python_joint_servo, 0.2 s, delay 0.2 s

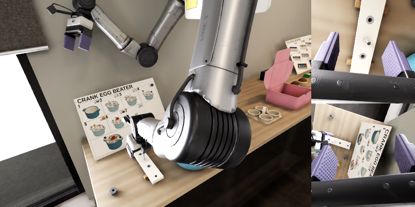R joints 34 -3 -17 110 29 -115 160, 525 -48 494, 27 42 -87, 83 -56 -1, 94. L joints 19 37 -77 97 -156 41 11, 320 107 96, 23 -39 -89, -86 -52 0, 72. Torso joints 640. Base. Camera 199 647 555, 6 -90 -44, -99 -1 -11
right.servo_j([0.594, -0.045, -0.294, 1.914, 0.504, -2.014, 2.790])
right.gripper.move(0.094)
left.servo_j([0.333, 0.643, -1.345, 1.696, -2.731, 0.717, 0.190])
left.gripper.move(0.072)
torso.move(0.640)
base.move(0.000, 0.000, 0.000)

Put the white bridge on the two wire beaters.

left.servo_j([0.314, 0.638, -1.353, 1.687, -2.746, 0.708, 0.183])
